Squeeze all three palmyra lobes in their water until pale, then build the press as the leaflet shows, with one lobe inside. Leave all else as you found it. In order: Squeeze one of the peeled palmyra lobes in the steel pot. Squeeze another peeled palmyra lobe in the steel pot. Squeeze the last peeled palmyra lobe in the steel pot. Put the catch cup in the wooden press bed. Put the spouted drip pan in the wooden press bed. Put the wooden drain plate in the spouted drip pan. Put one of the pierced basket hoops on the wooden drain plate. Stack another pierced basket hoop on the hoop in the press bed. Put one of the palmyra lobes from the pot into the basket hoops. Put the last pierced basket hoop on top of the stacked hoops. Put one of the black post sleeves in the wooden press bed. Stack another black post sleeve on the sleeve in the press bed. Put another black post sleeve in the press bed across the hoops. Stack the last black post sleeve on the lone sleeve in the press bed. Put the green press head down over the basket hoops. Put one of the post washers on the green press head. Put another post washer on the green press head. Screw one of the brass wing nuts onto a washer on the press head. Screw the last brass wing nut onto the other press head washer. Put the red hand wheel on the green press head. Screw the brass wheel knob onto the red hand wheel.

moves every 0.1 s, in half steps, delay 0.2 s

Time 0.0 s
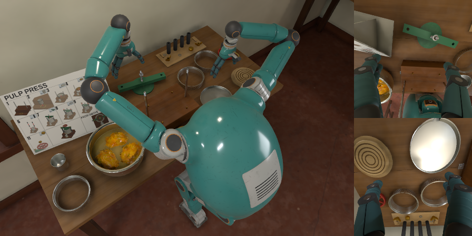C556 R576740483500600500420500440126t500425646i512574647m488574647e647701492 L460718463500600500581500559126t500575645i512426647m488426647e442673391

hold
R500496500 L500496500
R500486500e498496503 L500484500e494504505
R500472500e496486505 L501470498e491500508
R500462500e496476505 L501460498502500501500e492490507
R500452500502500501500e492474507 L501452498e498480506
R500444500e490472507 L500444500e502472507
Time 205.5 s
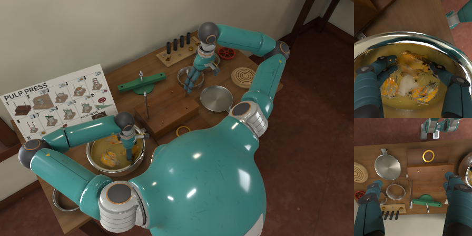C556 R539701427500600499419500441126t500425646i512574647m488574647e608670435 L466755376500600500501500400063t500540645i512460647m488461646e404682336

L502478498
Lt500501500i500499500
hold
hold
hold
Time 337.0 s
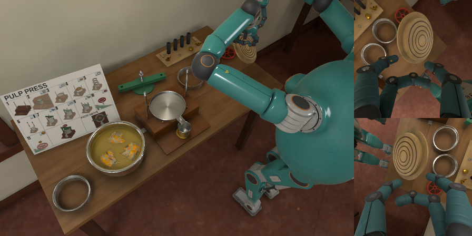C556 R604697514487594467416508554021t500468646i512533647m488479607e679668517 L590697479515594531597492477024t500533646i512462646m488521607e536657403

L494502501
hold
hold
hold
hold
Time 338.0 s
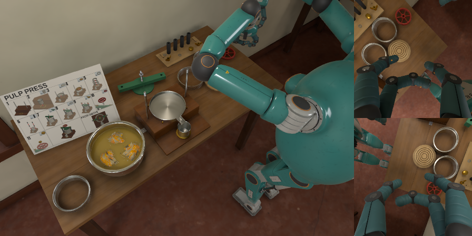C556 R604697514487594467417507555020t500468646i512532647m488479607e680668517 L591697479515594531597492476024t500533646i512462646m488521607e536657403

hold
hold
hold
hold
hold
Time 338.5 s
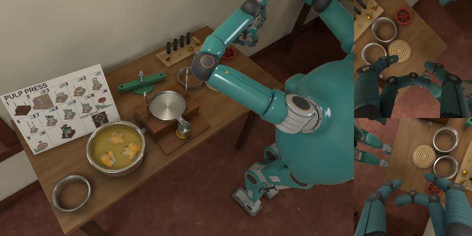C556 R604697514487594467417508555020t500468646i512532647m488479607e680668517 L590697480515594531597492476024t500533646i512462646m488521607e536657403

B503503499
B508510498
B515518496
B521525495
B525530494
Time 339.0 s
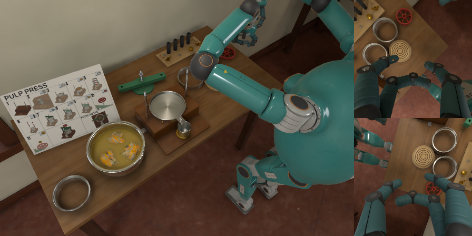C556 R601697514486594468417507555020t500468646i512532647m488479607e676668517 L587697480515594531597492476024t500533646i512462646m488521607e531657404

L497500501 B527532494
B526530494
B523526495
B518521496
B512514497
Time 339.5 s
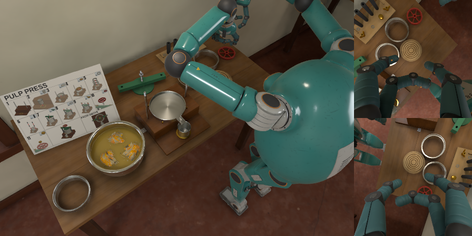C556 R581697517486594468418508557020t500468646i512532647m488479607e658668518 L566697483516594531596492474024t500533646i512462646m488521607e511657408

hold
hold
hold
hold
hold
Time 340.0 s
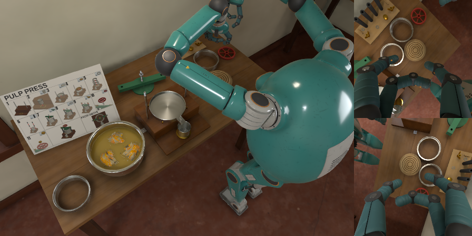C556 R578697518486594468419507557020t500468646i512532647m488479607e654668518 L563697484516594531596492473024t500533646i512462646m488521607e506657409

hold
hold
hold
R495524493502502497500 L505524491
R488554484505504491500 L507554483500502500500
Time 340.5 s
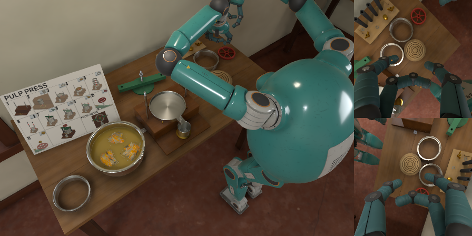C556 R578697518486594468419508557020t500468646i512532647m488479607e654668518 L563697484516594531596492473024t500533646i512462646m488521607e506657409

R484584477508504486500 L511586474500504500500
R479600472509506484500 L515602470500504500500
R477614468508506482500 L518614464500504500500
R477616468508506482500 L519616463501504498500
R478616466510508483500e462542485 L518616462501506498500
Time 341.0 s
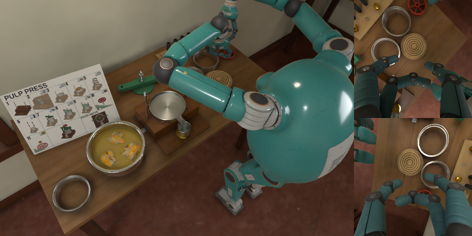C556 R574720511496597474422513562020t500468646i512532647m488479607e649678517 L567719477517594530595492470024t500533646i512462646m488521607e503669406

R478616466512508484500e462540482 L517614463500506500500
R479606469511506485500 L517606466500504500500
R483594474510506487500 L515594470500504500500e501552491
R486570480508504491500 L510570478e502536492
R492548486504502493500 L507548483
